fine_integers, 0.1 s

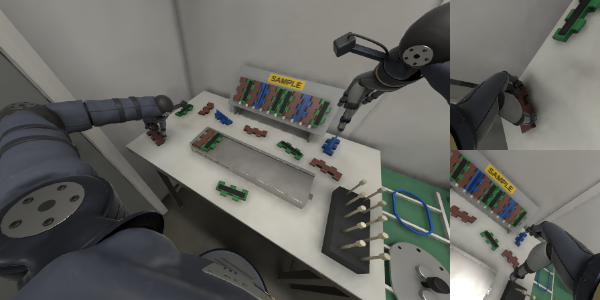R 569 -81 273, 0 0 -100, 100 0 0, 96, tips 15 -12 123, 21 106 124, 4 106 125, -13 107 122, -28 104 102. L 438 570 15, -19 6 -98, -30 -95 0, 41, tips 15 -7 124, 15 -83 125, 6 -44 72, -10 -40 64, -21 -39 58. Base. Head 29 50. Camera 118 37 524, 57 31 -76, 48 -88 0
56934,-8133,27308,-22214,-22214,3,9600,1495,-1204,12306,2111,10564,12424,395,10632,12533,-1254,10668,12163,-2815,10435,10223,43776,57015,1467,-30554,4713,3148,4118,1502,-725,12430,1495,-8301,12532,624,-4385,7194,-976,-4015,6417,-2148,-3935,5763,0,0,0,4978,8684

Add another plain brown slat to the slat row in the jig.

56950,-8119,27300,-22214,-22214,2,9600,1492,-1200,12307,2113,10562,12425,393,10631,12533,-1256,10666,12164,-2816,10434,10224,43790,57027,1546,-30562,4717,3151,2558,1602,-2625,12330,1695,-6401,12332,624,-4385,6894,-976,-4015,6117,-2048,-4036,5563,-7,0,2,4978,8684
